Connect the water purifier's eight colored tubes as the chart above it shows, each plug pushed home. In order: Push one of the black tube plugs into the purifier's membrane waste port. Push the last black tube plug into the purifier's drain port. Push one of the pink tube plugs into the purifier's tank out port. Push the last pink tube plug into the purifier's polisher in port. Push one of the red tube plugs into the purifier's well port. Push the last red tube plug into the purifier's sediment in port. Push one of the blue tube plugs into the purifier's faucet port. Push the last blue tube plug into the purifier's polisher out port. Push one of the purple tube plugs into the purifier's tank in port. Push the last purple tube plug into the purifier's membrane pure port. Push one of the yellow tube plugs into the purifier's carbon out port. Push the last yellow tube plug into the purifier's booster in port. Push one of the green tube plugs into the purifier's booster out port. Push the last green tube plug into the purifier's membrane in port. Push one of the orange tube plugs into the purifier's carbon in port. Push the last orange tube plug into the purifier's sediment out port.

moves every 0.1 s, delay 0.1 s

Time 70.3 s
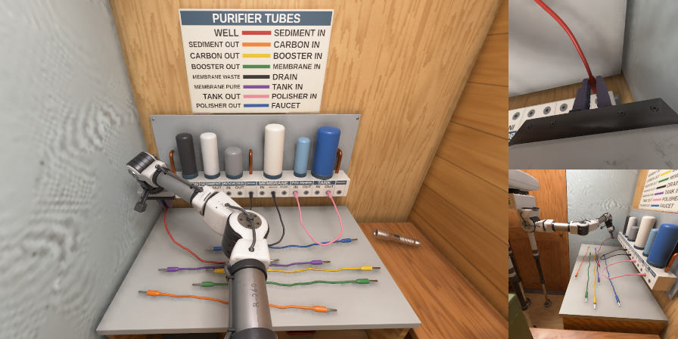C527 R420619409498592540400499497013e496582337 E500528

hold
R500497501492500499500
R500494502485500499500
R499495502488500500500
R500498503
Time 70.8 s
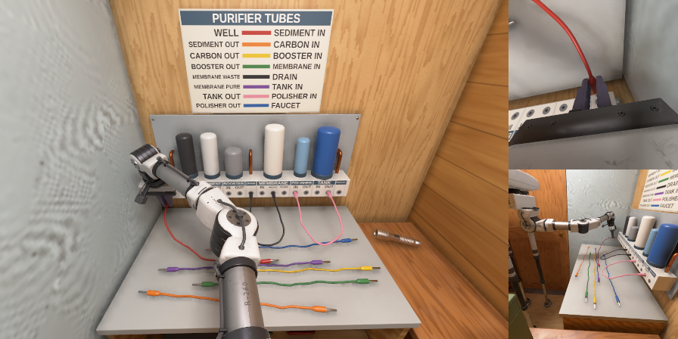C527 R420617410499596527400500497013e490579337 E500528

R501500505
R500500507
R499500509
R500499510
R500499512
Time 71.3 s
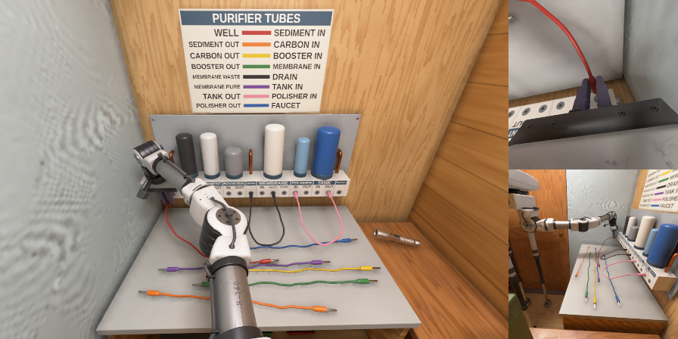C527 R420617413499597525400500497013e485578336 E500528

R500499514
R500499516
R501499515
R501499515
R501499512
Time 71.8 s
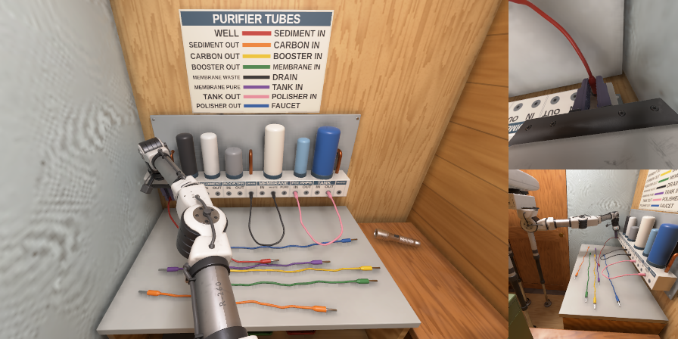C527 R420617419499597524400500497013e475575333 E500528

hold
hold
R501499504
R501499500
hold
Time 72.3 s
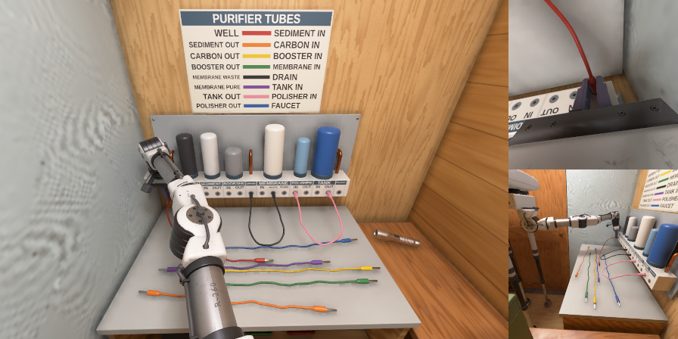C527 R420617419499597524400500497013e472574332 E500528

R502499500
hold
hold
R501499500500501500518
hold
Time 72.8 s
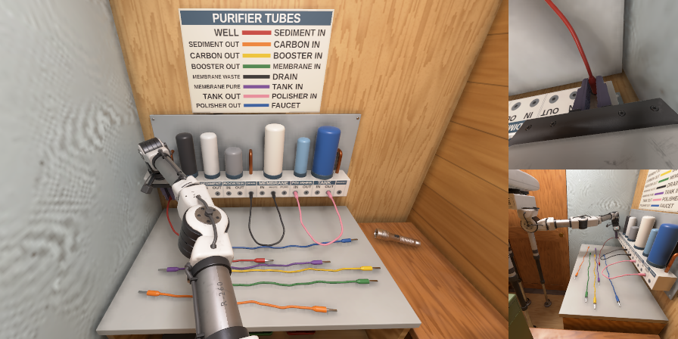C527 R420617419498597525400499496013e475575333 E500528

hold
hold
hold
hold
hold
R500500501
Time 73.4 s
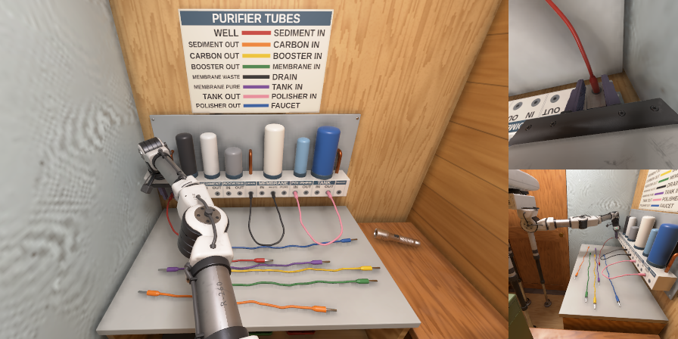C527 R420617419499597525400499497031e475575333 E500528

R500498499
R500491491
R501485481
R502487468e541501509
R502492457e544505508
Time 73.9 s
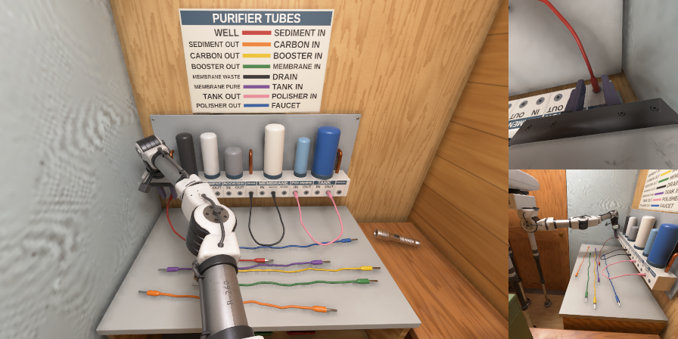C527 R420613415499597525400500497031e481575335 E500528

R512499451500507500500
R526504449502518500500
R539507453503526500500e554505499
R546509458504529499500e554485495
R550510461503531498500e551472491
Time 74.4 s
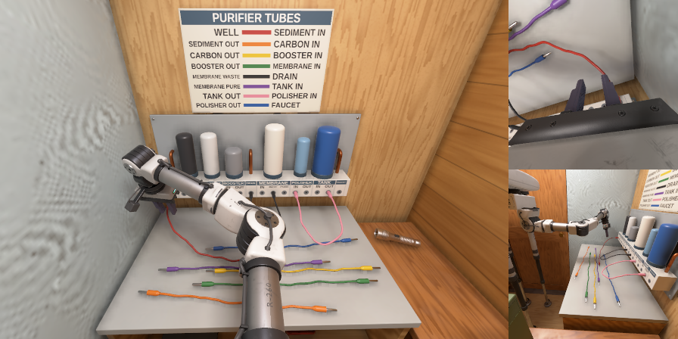C527 R430613391505596529402499519031e507580337 E500528

R552511462503531498500e543464488
R552511464503532498500e538461485
R552511464502532497500e532465484
R552511463502532497500e530472483
R553511463502531496500e529484484
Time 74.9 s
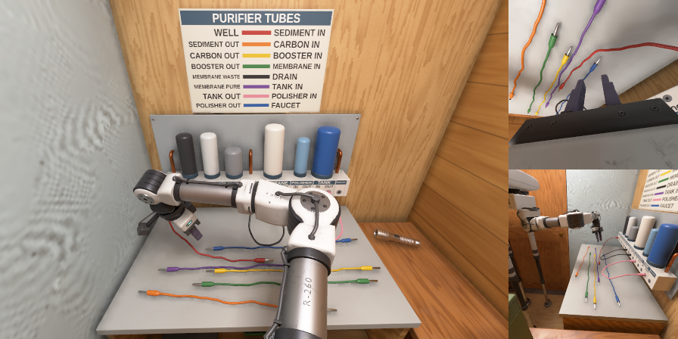C527 R458618371525593528428499569031e530562331 E500528

R551510465501530496500e527490485
R547509467501529496500e523481483
R538507473500522496500e518483485
R526504481500513498500e513492489
R514503489e510498493
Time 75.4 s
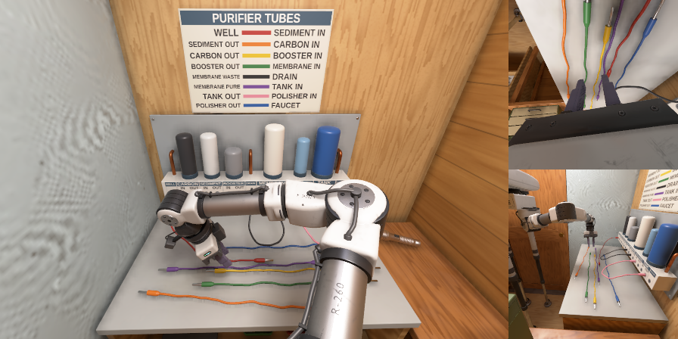C527 R483623354543589514470499595031e544553322 E500528

R506501496
R502500499
hold
hold
R502510508500504500494
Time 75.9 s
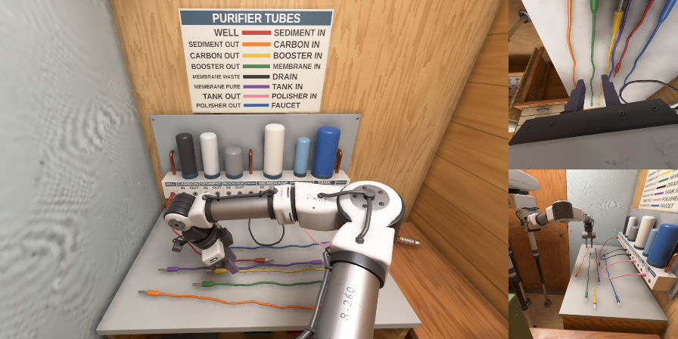C527 R487624351543589512474499597031e547553320 E500528

R505521516500509501500
R509532526499514502500
R513537534499516502500e497525509
R518534539500512502500e499521506
R522525539501506501500e501516503
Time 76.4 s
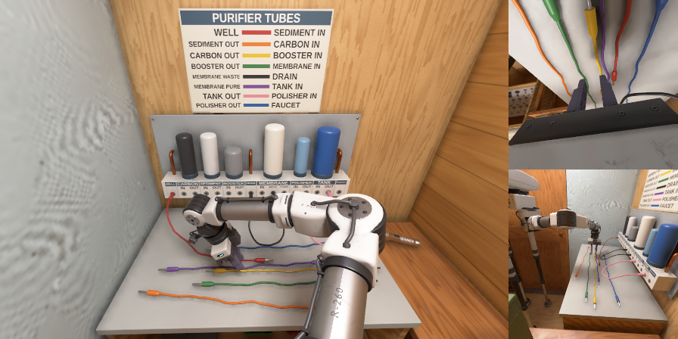C527 R491638363543590502495501600025e546561323 E500528

R520513531e502510501
R514504520e501503500
R508500510
R504499504
hold
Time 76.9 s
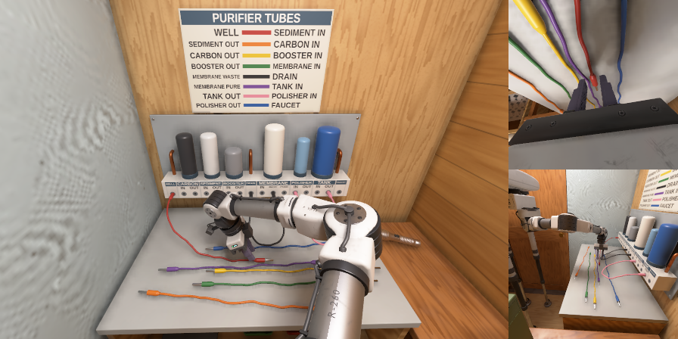C527 R499643375542591501498500600025e546566324 E500528

hold
hold
R509504501
R517508501500501500500
R516511501
R509512501
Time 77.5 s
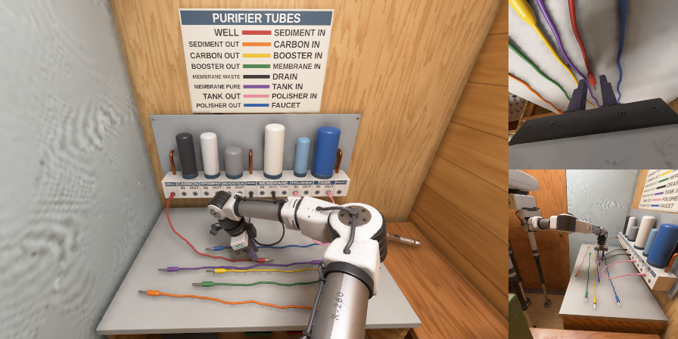C527 R502644376542591501498500600025e548567323 E500528

R504508505
R501503510
R500501509
R500502505
R500504502
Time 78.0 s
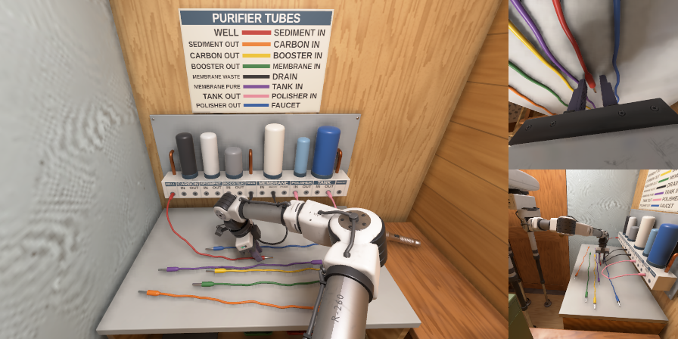C527 R505648379542591500499500600025e548570324 E500528

R500506501e498499501
Re500500500
hold
hold
R500502500500500500475
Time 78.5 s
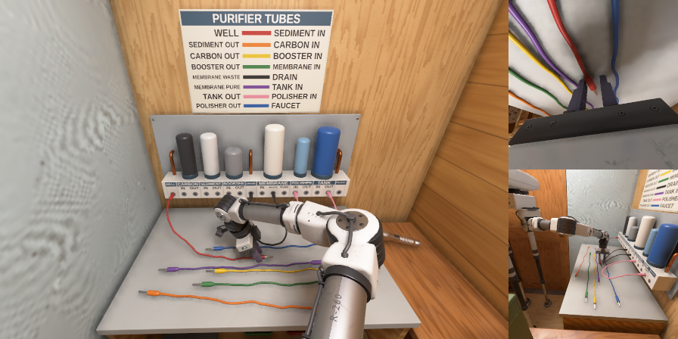C527 R505649379542591501499500600025e548570324 E500528

hold
hold
hold
hold
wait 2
R497491499
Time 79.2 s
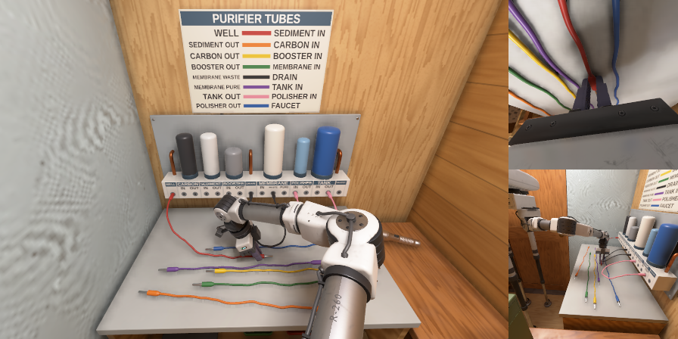C527 R505649379542591500499500600012e548570324 E500528

R491482494
R480482483e496487500
R470487474500498500500e492490503
R466487475500491500500e490490504
R467484484499484500500e491489503
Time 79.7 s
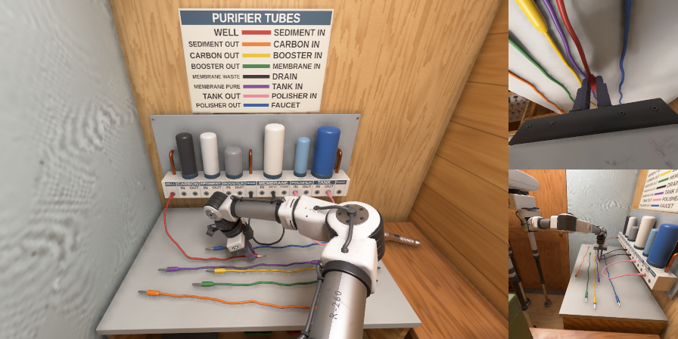C527 R497643373542591502497499600012e546566324 E500528

R472480499499477500500e489487503
R476479513500472500500e490487502
R476480521500471500500e491489502
R475482523500470500500e491491502
R475483524500470500500e492492502
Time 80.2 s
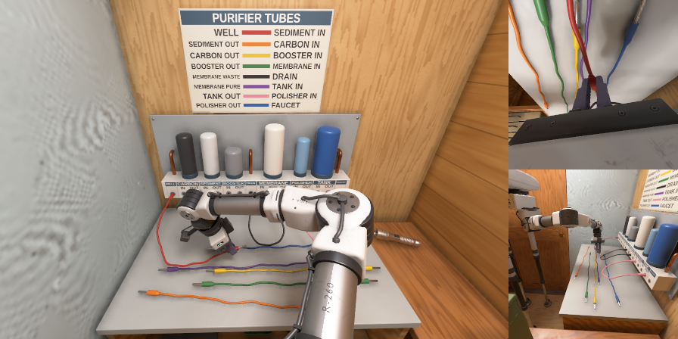C527 R482633374538591519456500590012e541560326 E500528

R475484523501471500500e493495502
R474484523501471500500e493496502
R474485523500470500500e495497501
R474484523500470500500e496498501
R475485524500470500500e496500502
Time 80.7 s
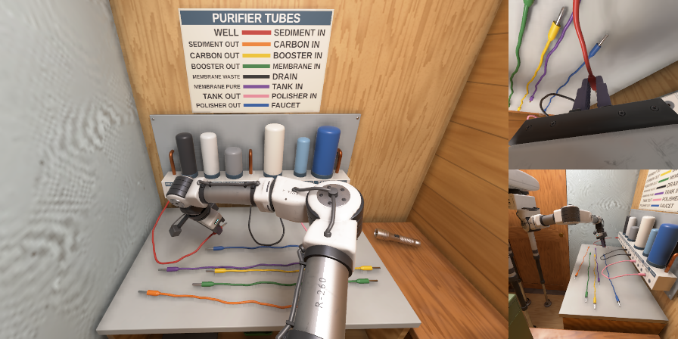C527 R468624386523591536415500553012e536557327 E500528

R476486525500470500500e495502503
R477487527501472500500e494505504
R481489533501477500500e490508506
R484492538501484500500e484509508
R490496533500491500500e483508508
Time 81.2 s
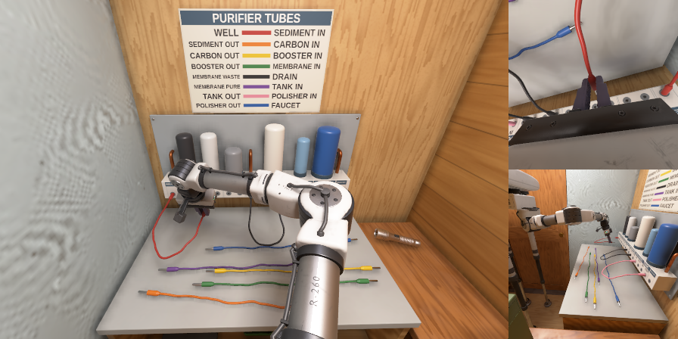C527 R455616403501591542400500502012e530560330 E500528

R496500523e487504505
R500500512e494502502
hold
hold
hold
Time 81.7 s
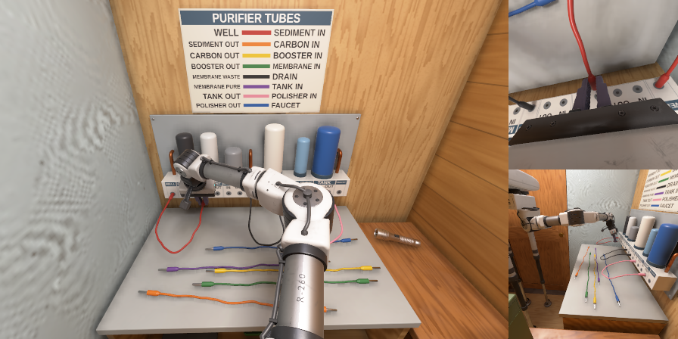C527 R453616411499591542400500497012e526561332 E500528

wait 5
R500500503
R499501506
R499501508
R499501508
R500500508
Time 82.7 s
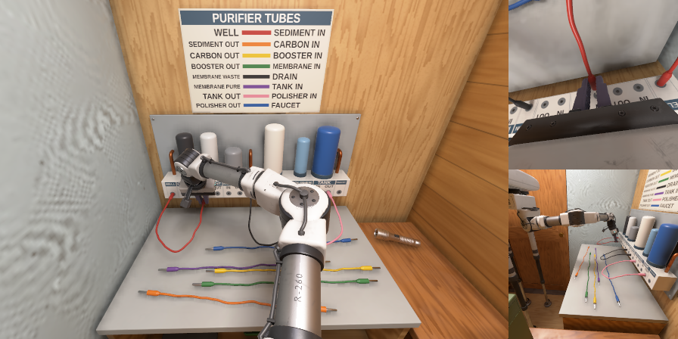C527 R453616413499591542400500497012e525562332 E500528

R500500510
R500499512
R500500513
R500499515
R500500515
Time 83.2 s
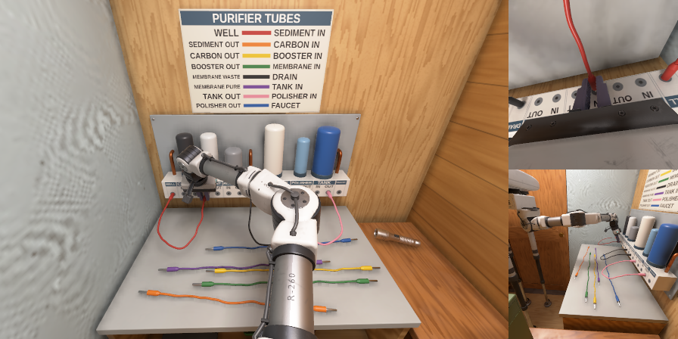C527 R452616419499591541400500497012e521564334 E500528

R500500515
R500500513
R500500508502500501500
hold
R501500504
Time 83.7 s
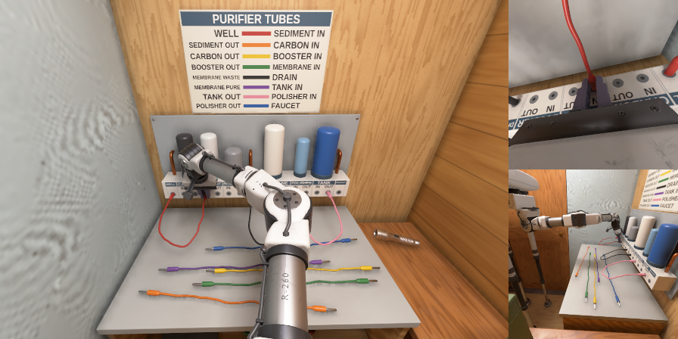C527 R452616422499592540400500497012e518565335 E500528

R501500500503500500500e506495498
R501500499
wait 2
R500500499500500500518
hold
R500499500
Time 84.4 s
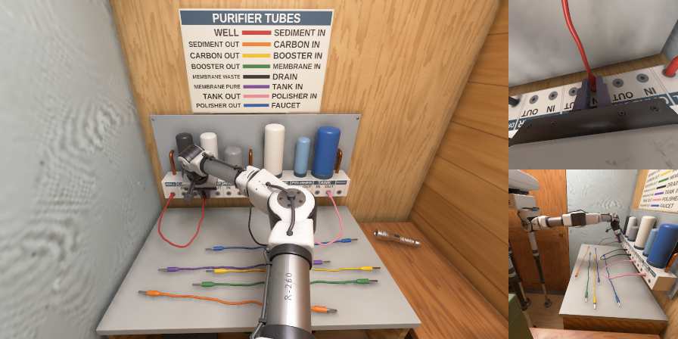C527 R452616421498590543400500497012e520564334 E500528

hold
hold
hold
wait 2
R500499499
R500492492
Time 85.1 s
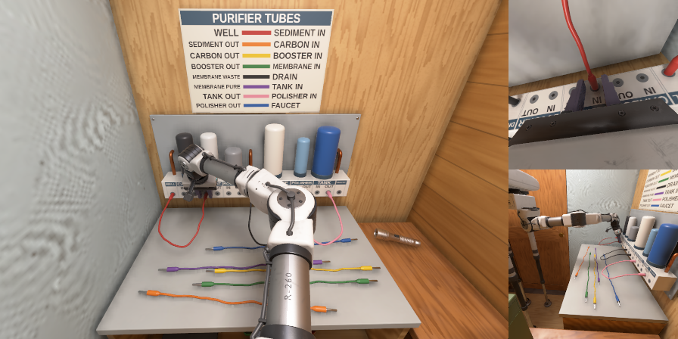C527 R452616421498590543400500497030e520564334 E500528

R501485482
R501485466e521483491
R505490454499501500505e529482487
R521496454499504500500e537485483
R539500461498508500500e543489479
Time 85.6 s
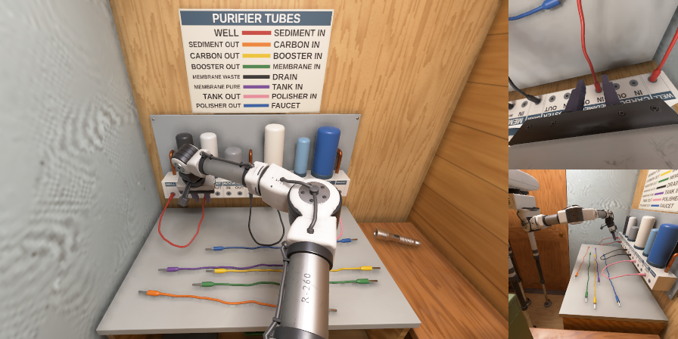C527 R454610406499590543400500498030e528558330 E500528

R553501473497512500500e542491477
R560501483497514500500e540494476
R562501488497514501500e537497476
R562502490497514501500e535498475
R563502490497514500500e532498474
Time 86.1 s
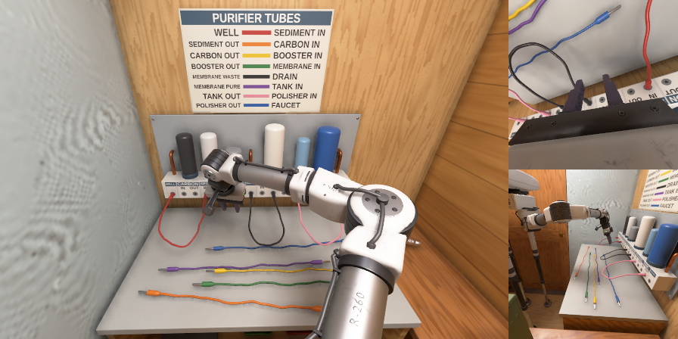C527 R484610394507592539402499520035e550553318 E500528

R563501490497514500500e530499473
R562501490498514501500e528500473
R562501491498515501500e526499472
R562501491498515501500e523500473
R562501491498514501500e521501473
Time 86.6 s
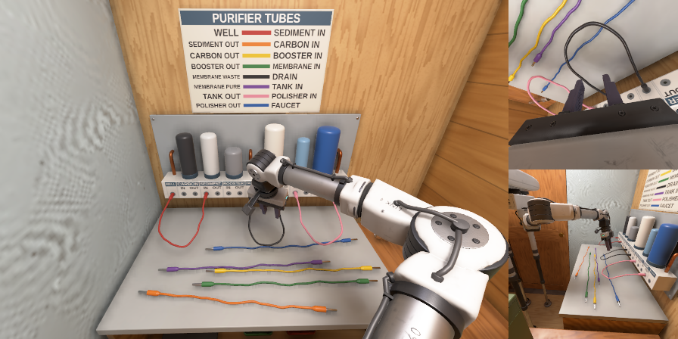C527 R517611389516593532411499546035e566553303 E500528

R562501491498514501500e519501474
R563500490498514501500e517502476
R562500490498514501500e515502477
R562501491498514501500e513503478
R562501491498514501500e510503482
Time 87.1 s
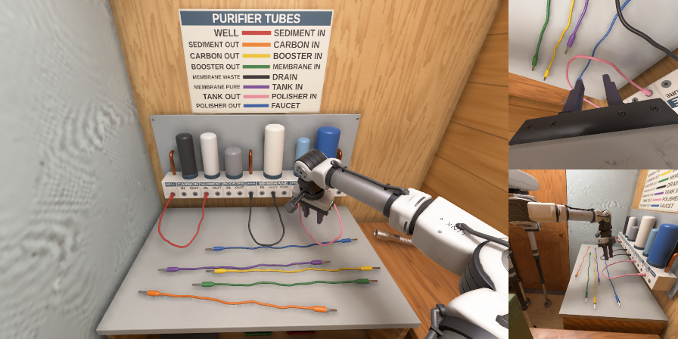C527 R551611385520595524426499567035e577554289 E500528

R562502492498514501500e509505484
R561506496499514501500e506506492
R556514504499514501500
R540527518499514501500
R522539531499514501500
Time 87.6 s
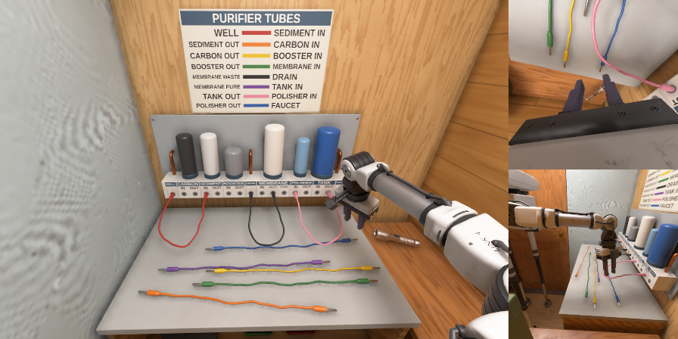C527 R582616384523596515446499584035e581558284 E500528

R508543535499511501500
R501541530500508500500e482522535
R499531519
R498521509
R498511503501500500500
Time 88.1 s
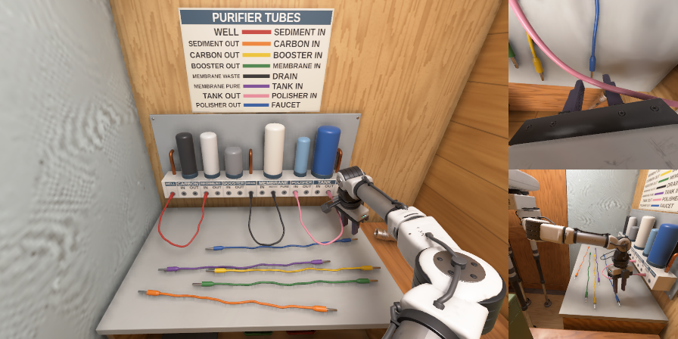C527 R586635397523597510459500591035e573570300 E500528

hold
R499501501
hold
hold
hold
hold
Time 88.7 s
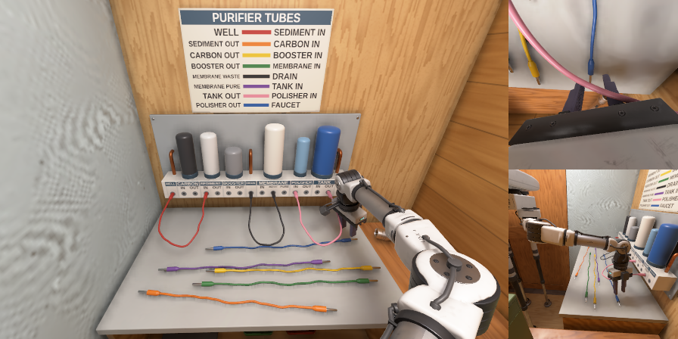C527 R585637398523597511459499591035e573572301 E500528

R499508500
R498516499
R497524499
R497527500
R498524500
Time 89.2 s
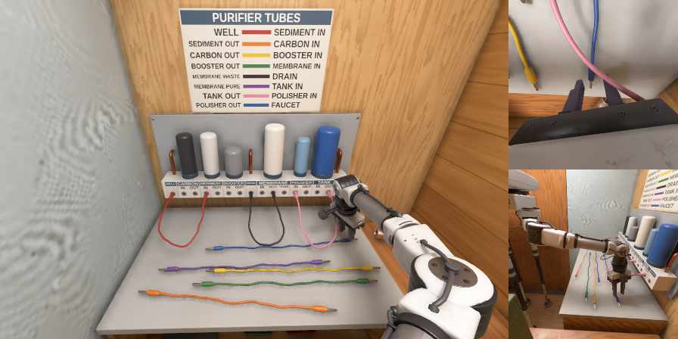C527 R584644398523597511459499591035e573577301 E500528

R499517500
R500508500
hold
R500503500499500500465
hold
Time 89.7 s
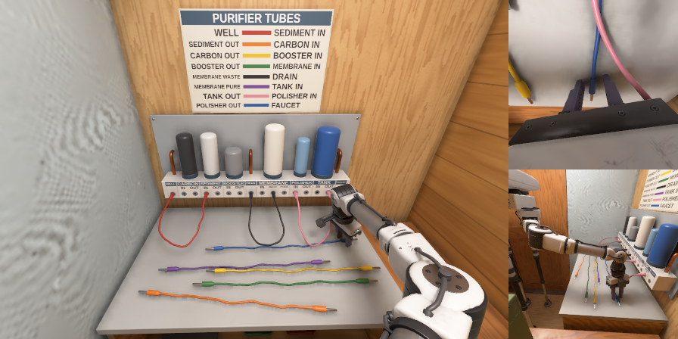C527 R584650398523597511459499591035e573579302 E500528

R500503500500500500500
Re500498500
hold
R499503503
hold
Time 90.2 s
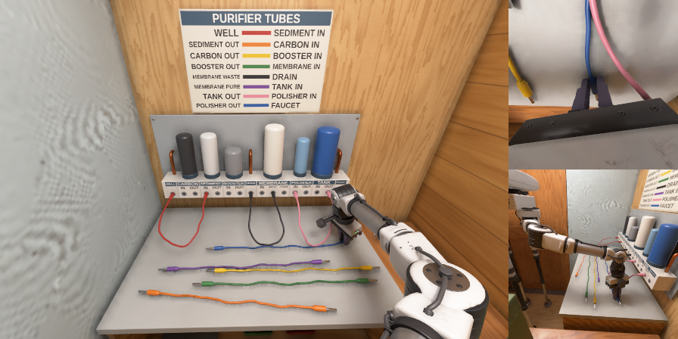C527 R584650398523597511459499591013e573578302 E500528

hold
hold
hold
R500492501
R500480501
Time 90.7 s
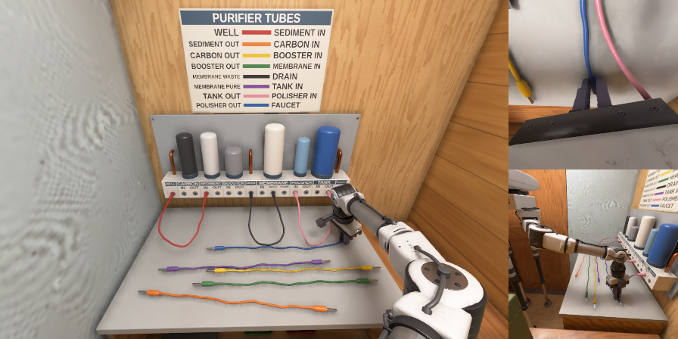C527 R584650398523597511459500591013e573578302 E500528

R503465501500498500500
R504458500500494499500e502479494
R503464500501486498500e505479490
R501476500501478497500e508487485
R500484501502473497500e509492486
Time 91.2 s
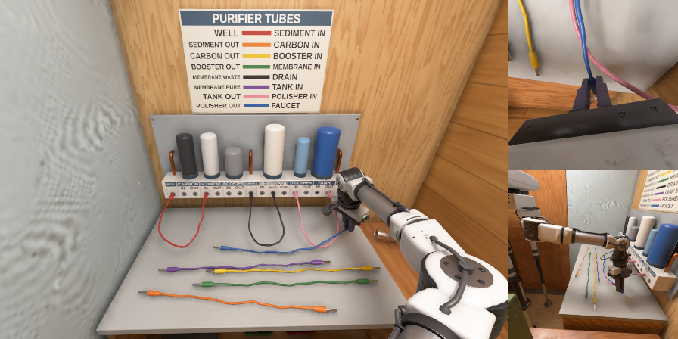C527 R585633398523596515446500584013e575570299 E500528

R500486503502472498500
R500487502502472498500
R500488502503473498500
R500488503503473498500
R500488504503472498500e506501489
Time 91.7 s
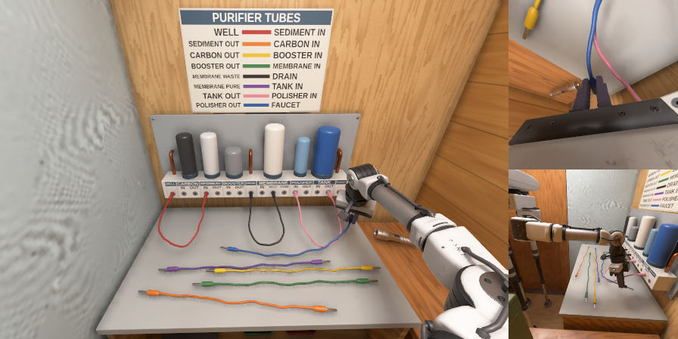C527 R585625399516594530412500547013e579568291 E500528

R500488506503472499500e504503492
R500488510504474499500e502507499
R500491520503478500500e494508512
R499492528502483500500e486505525
R499496527501491499500e484504527
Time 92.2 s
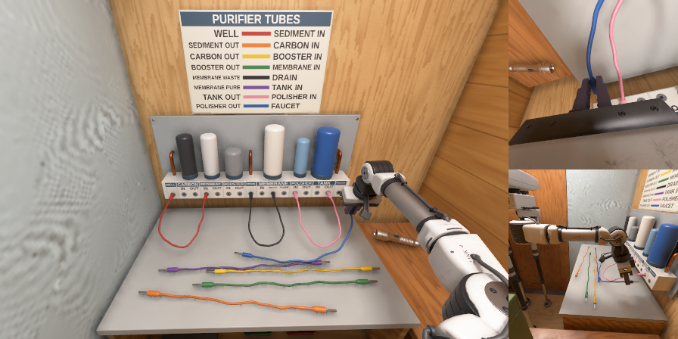C527 R585620406500592540400499502013e580572291 E500528

R499499521e486502522
R500500511e492499513
hold
hold
R500500500
